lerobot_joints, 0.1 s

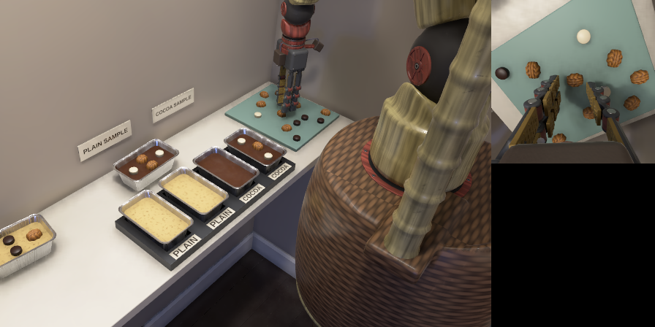R joints 36 37 40 75 0 28 -100, 518 -347 62, 0 0 -100, 90 -43 0, 41. Torso joints 426. Base. Camera -101 669 796, 45 -62 -64, -77 -63 7
{"j1.pos": 35.5, "j2.pos": 36.7, "j3.pos": 39.9, "j4.pos": 75.3, "j5.pos": 0.2, "j6.pos": 28.0, "j7.pos": -100.0, "grip.pos": 31, "t1.pos": 425.9, "forward.pos": 0.0, "left.pos": 0.0, "turn_left.pos": 0.0}

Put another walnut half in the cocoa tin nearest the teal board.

{"j1.pos": 35.8, "j2.pos": 37.2, "j3.pos": 39.6, "j4.pos": 74.7, "j5.pos": 0.3, "j6.pos": 28.0, "j7.pos": -102.0, "grip.pos": 31, "t1.pos": 426.0, "forward.pos": 0.1, "left.pos": -0.1, "turn_left.pos": 0.0}
